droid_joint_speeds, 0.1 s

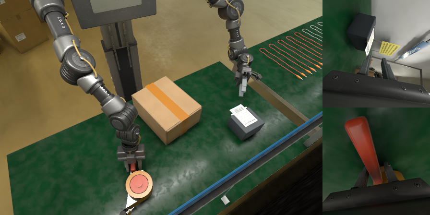R joints 68 -3 -121 35 -46 -8 -27, 667 -135 15, 32 -10 -94, 28 96 -1, 42. L joints 29 57 -93 54 57 36 -1, 529 481 120, 80 -58 -13, 10 -8 99, 30. Torso joints 862. Base. Camera 1019 -124 875, -57 20 -79, 35 94 -2

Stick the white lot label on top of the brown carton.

[-0.02, -0.03, -0.01, -0.09, 0.01, 0.05, -0.03, 0.62, 0.00, -0.02, 0.01, -0.04, -0.01, 0.02, 0.01, 0.73, 0.000, 0.000, 0.000, 0.00]
